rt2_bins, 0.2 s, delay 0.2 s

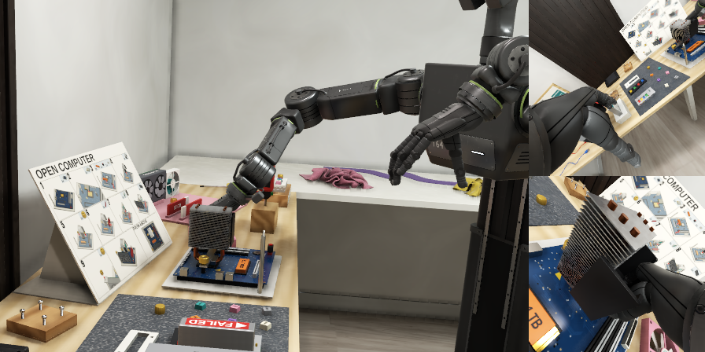R 551 -333 62, 1 0 -100, 95 -33 1, 11, tips 14 23 105, 12 57 105, 6 37 58, -8 35 53, -18 33 48. L 494 294 351, 0 0 -100, -87 50 0, 81, tips 13 10 103, 18 -89 104, 3 -90 105, -11 -90 102, -24 -88 86. Base. Camera 1113 924 513, -47 -86 -20, -88 47 6

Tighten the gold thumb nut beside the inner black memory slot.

0 128 128 128 128 128 128 234 122 132 128 133 124 128 128 128 128 128 128 128 128 128 128 128 128 128 128 128 128 0 128 128 128 128 128 128 128 128 128 128 128 128 128 128 128 128 128 128
